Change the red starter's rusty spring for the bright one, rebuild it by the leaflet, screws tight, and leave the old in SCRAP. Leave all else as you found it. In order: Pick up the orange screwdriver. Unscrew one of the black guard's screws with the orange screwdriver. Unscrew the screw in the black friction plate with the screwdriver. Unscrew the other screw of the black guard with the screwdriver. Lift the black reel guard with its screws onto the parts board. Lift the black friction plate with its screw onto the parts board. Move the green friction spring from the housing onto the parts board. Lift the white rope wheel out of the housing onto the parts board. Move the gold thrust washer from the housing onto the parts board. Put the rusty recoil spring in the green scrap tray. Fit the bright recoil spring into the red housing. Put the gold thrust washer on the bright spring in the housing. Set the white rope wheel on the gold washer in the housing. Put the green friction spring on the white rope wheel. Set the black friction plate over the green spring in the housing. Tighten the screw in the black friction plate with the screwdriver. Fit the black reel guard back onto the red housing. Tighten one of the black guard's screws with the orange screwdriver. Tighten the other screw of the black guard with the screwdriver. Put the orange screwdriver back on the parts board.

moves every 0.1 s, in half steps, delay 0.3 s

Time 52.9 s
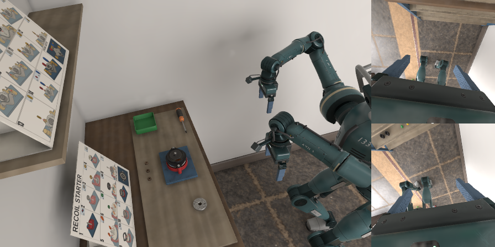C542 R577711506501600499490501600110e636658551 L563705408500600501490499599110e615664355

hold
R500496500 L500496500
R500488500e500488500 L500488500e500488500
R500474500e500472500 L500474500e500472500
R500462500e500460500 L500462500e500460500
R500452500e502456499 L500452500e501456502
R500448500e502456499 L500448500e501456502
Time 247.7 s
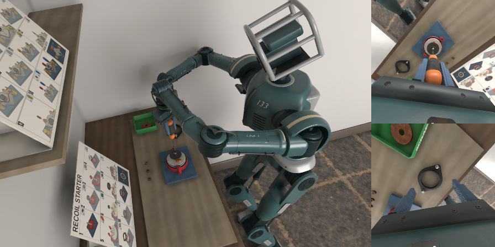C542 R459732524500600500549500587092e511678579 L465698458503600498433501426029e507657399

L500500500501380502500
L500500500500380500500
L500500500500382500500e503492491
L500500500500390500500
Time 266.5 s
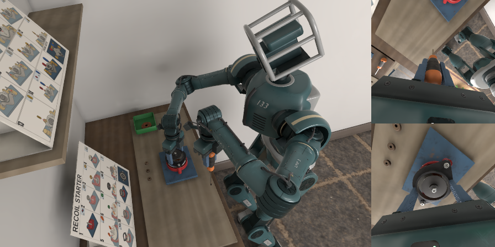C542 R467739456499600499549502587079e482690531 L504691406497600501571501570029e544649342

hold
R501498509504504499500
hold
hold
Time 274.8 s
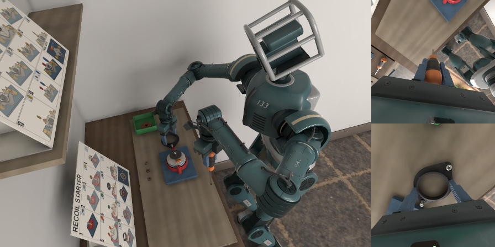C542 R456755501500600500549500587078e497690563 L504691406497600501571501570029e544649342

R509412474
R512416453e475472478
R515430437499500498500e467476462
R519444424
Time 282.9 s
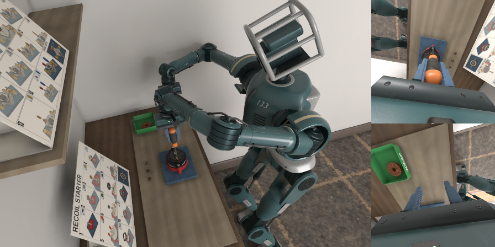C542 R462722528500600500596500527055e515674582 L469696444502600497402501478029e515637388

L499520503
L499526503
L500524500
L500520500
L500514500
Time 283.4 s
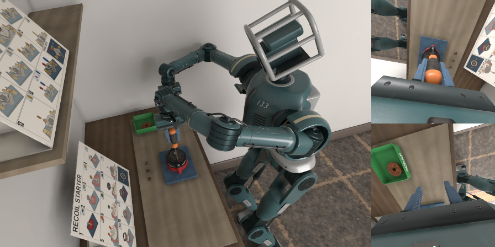C542 R462722528500600500596500527055e514675582 L469699444502600497402501478029e515638388

L501510502
L500508500501508502500
L500508500500548500500
L500508500502594499500e497514492
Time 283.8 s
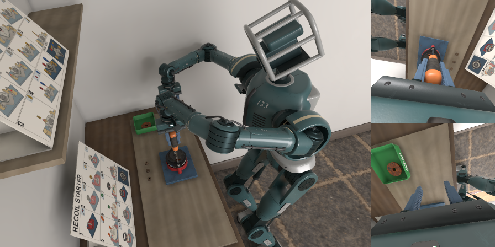C542 R462722528500600500596500527055e514675582 L469703444502600497402501478029e514640387

L500508500502618499500e496516491
L500508500502622499500e497518488
L500508500502622499500e495520486
L500508500502624499500e497520485
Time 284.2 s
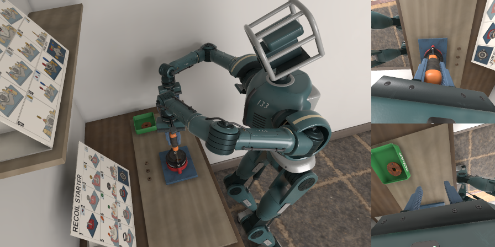C542 R462722528500600500596500527055e514675582 L469703444500600496401501512029e514642387

L502508499500622500500
L502508499500624500500
L500508500499624498500
L500508500499624498500e498520489
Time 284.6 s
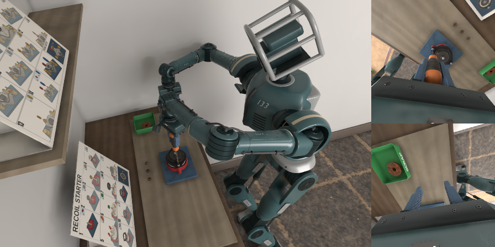C542 R462721528500600500596500527055e514674582 L469703444498600497445501584029e513644384

L499506498499622498500e501516487
L501506497502624499500
L499506498500624500500
L499506498500622500500e498516494
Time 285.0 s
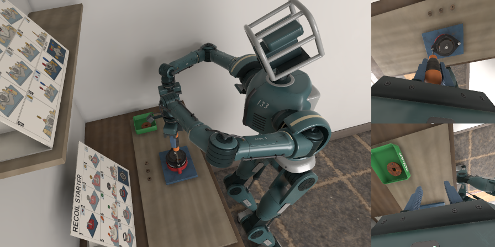C542 R462722528500600500596500527055e514675582 L469703444496600500530501595029e513649382

L499506498499622498500
L499506498500622500500
L499506498500624500500e495514503
L499506498500624500500
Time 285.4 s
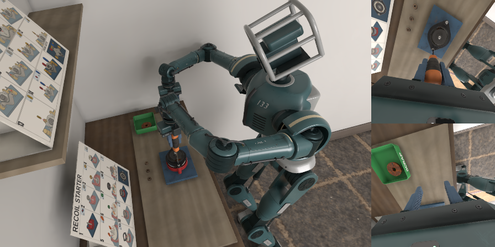C542 R462722528500600500596500527055e514675582 L469703444498600503593501537029e512652380

L498506501500622500500
L498506501500622500500e494514509
L498506501500624500500
L497506499500622500500e496510508
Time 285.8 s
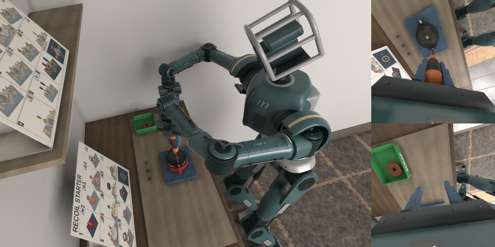C542 R462721528500600500596500527055e514675582 L469703443501600504588501452029e512655380

L498506501500622500500
L498506501500616500500
L500506500500576500500e500504500
hold
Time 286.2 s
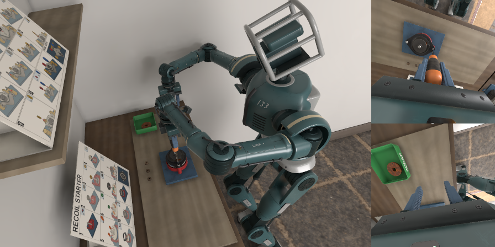C542 R462722528500600500596500527055e514675582 L469703444503600502530501405029e511657382

hold
L497506499502502499500
hold
hold
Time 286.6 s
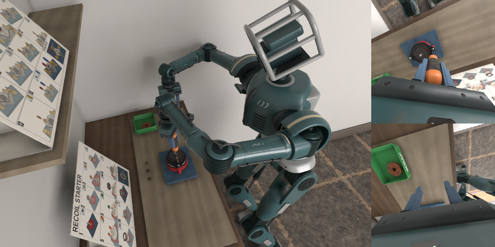C542 R462721528500600500596500527055e514674582 L469703444503600499466501406029e510658383

L500498500
L500490500501492502500
L502488499501450502500
L502492499500406500500e504486495
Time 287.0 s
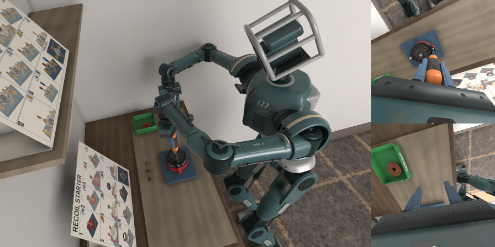C542 R462722528500600500596500527055e514674582 L469703444504600500465501406029e510658383

L502496499500384500500
L500498500500380500500
L500500500500378500500
L500500500500378500500e504488495
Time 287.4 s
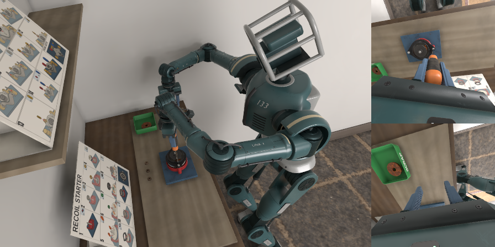C542 R462722528500600500596500527055e514675582 L469702443503600501498501400029e511657382

L500500500500376500500
L501500502500376500500e505482497
L501500502500376500500
L500498500500380500500
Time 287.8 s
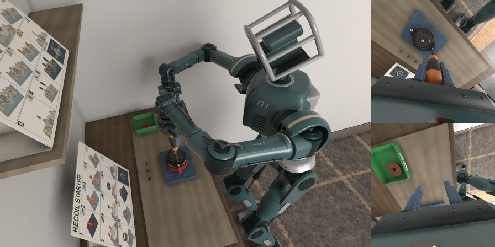C542 R462722528500600500596500527055e514675582 L469702443501600503576501435029e512655381

L500500500500380500500e504484499
L500500500500378500500
L501500502500378500500
L499500503500378500500e503480508
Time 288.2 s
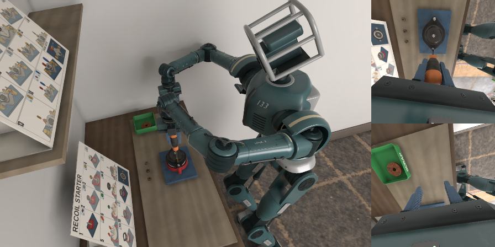C542 R462722528500600500596500527055e514675582 L469702444499600503598501517029e512652380

L498500501501376502500
L500498500501378502500
L500500500500378500500e503480512
L500500500500378500500
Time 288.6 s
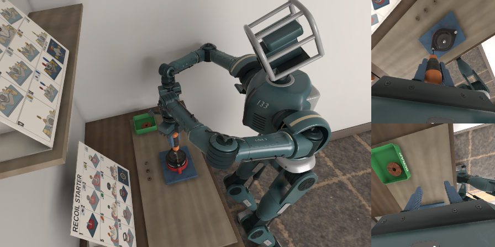C542 R462722528500600500596500527055e514675582 L469702444497600501549501587029e513648381

L500498500500378500500
L499500498500378500500e503480512
L499500498500378500500
L498500501498386501500
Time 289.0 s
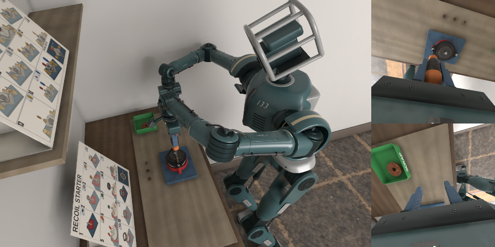C542 R462722528500600500596500527055e514675582 L469702444497600498463501593029e514644384

L500506500498426501500
L500512500500472500500
L500514500
L502510499500508500500
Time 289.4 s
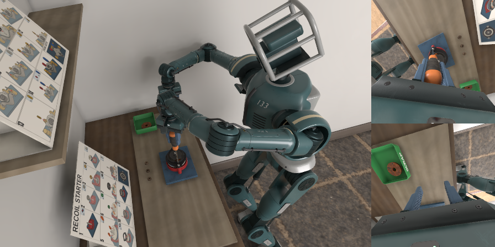C542 R462722528500600500596500527055e514674582 L469702444500600496405501532029e514641386

L502510499500548500500e499504496
L500510500500594500500e499512491
L500510500499616498500e496520491
L500510500499622498500e497522488
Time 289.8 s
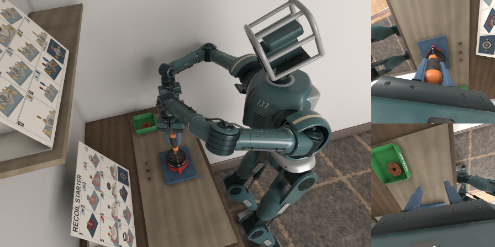C542 R462721528500600500596500527055e514674582 L469703444500600497402501522029e514642386

L500510500500622500500e497522485
L499510498500624500500e497522485
L499510498499622498500e499522484
L499508498499622498500e497522488
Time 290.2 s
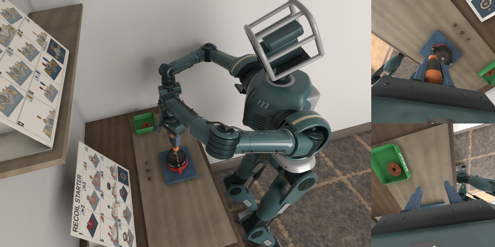C542 R462722528500600500596500527055e514675582 L469703444498600497443501582029e513644384

L500508500500624500500e496522491
L499508498500624500500e498522489
L499508498500624500500e497522492
L499508498500622500500e497520492
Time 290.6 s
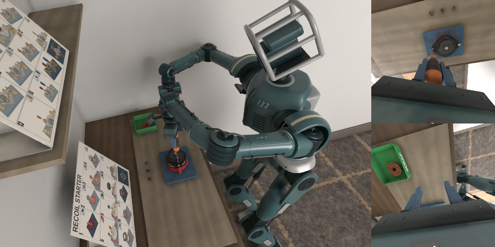C542 R462721528500600500596500527055e514675582 L469703444496600500527501596029e513648382

L499508498500622500500e497520495
L499508498500622500500e496520498
L499508498500624500500e496518501
L500508500500624500500e495516503
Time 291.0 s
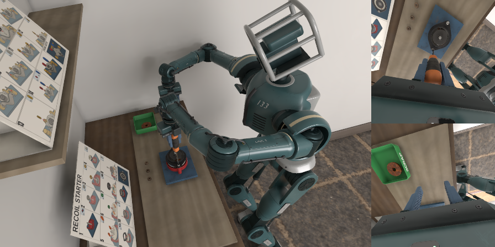C542 R462721528500600500596500527055e514675582 L469703444498600503591501541029e513651380

L500508500500622500500e494514506
L498508501500622500500e496514505
L497508499500622500500e494518506
L497508499500622500500e496514505
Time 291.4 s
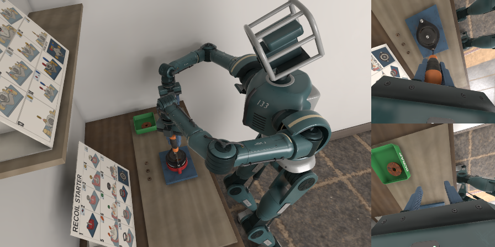C542 R462721528500600500596500527055e514674582 L469704443501600504590501456029e512654380

L500508500500622500500e496512505
L500508500500622500500e496508508
L498508501500624500500e496510508
L498508501500616500500e498510504
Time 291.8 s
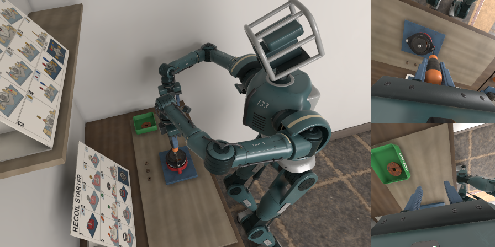C542 R462721528500600500596500527055e514675582 L469704443503600502524501403029e511657382

L500508500500574500500
L500508500500530500500
hold
hold
